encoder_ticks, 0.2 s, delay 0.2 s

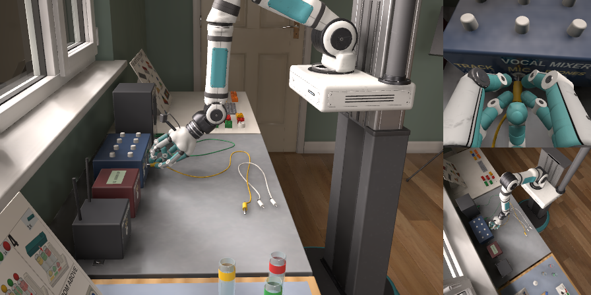R joints 0 55 122 2 -45 144, 622 -3 788, 75 -2 -66, -56 -57 -61, 24, tips 0 -26 147, 23 -8 147, 8 10 145, 12 -17 93, -12 -4 145. Torso joints 721. Base. Camera 625 1409 1357, -14 -93 -35, -99 14 1
2045,2676,3432,2072,1532,3687,24,0,-26,147,23,-8,147,8,10,145,12,-17,93,-12,-4,145,721,0,0,2048

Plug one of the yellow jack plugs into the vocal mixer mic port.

2045,2676,3433,2072,1531,3687,29,0,-26,147,23,-7,147,13,16,145,12,-17,93,-19,-6,145,721,0,0,2048
